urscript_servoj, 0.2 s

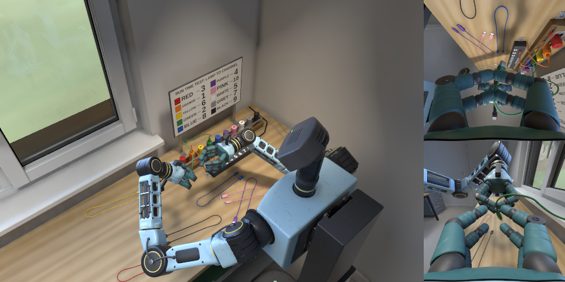R joints 25 12 -24 103 97 -64 34, 452 71 261, -1 100 0, 100 1 0, 20, tips 18 -18 131, 19 18 131, -19 18 131, -19 -18 131. L joints 47 48 -29 104 104 -92 -136, 456 140 237, -6 -71 -70, 100 -5 -3, 0, tips 19 4 110, 19 -7 111, -19 -7 108, -19 7 109. Torso joints 677. Base. Camera -286 624 1294, 56 -44 -70, -64 -77 -2
servoj([0.4410, 0.2094, -0.4267, 1.7996, 1.6995, -1.1223, 0.5894]) # right
rq_move(209) # right
set_thumb([0.018, -0.018, 0.131]) # right
set_index([0.019, 0.018, 0.131]) # right
set_middle([-0.019, 0.018, 0.131]) # right
set_ring([-0.019, -0.018, 0.131]) # right
servoj([0.8262, 0.8297, -0.5083, 1.8144, 1.8210, -1.6071, -2.3739]) # left
rq_move(255) # left
set_thumb([0.019, 0.004, 0.110]) # left
set_index([0.019, -0.007, 0.111]) # left
set_middle([-0.019, -0.007, 0.108]) # left
set_ring([-0.019, 0.007, 0.109]) # left
set_torso([0.677])
set_base([0.000, 0.000, 0.0000])

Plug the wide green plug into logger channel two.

servoj([0.4423, 0.2091, -0.4267, 1.7992, 1.6988, -1.1216, 0.5919]) # right
set_thumb([0.018, -0.018, 0.130]) # right
servoj([0.6982, 0.8531, -0.4178, 1.8894, 1.8369, -1.4988, -2.3793]) # left
set_thumb([0.019, -0.002, 0.106]) # left
set_index([0.019, 0.001, 0.105]) # left
set_middle([-0.019, -0.002, 0.105]) # left
set_ring([-0.019, 0.001, 0.105]) # left
set_base([0.000, 0.000, 0.0003])
